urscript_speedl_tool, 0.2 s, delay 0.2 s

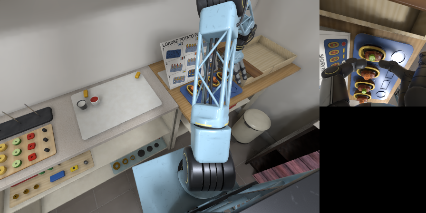R 442 676 763, 0 100 0, 62 0 -79, 29, tips 0 -27 158, 30 124 158, 0 25 160, -30 124 158. Camera 762, 0 82 57, 100 0 0

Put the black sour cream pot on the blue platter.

speedl(in_tool([0.000, -0.001, -0.029, 0.00, 0.00, 0.00]), a=5)
rq_move(206)
set_thumb([0.000, 0.000, 0.000])
set_index([0.000, 0.000, 0.000])
set_middle([0.000, 0.000, 0.000])
set_ring([0.000, 0.000, 0.000])
